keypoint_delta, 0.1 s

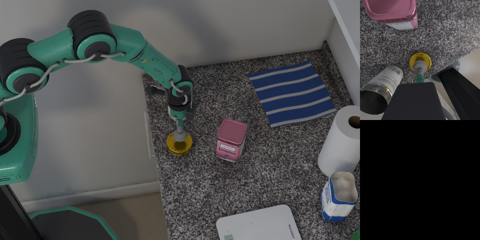R -18 1366 840, 0 100 0, -37 0 -93, 40. Camera 2327, -1 84 55, 100 1 0

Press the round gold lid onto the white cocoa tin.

R500501501500500499500500499
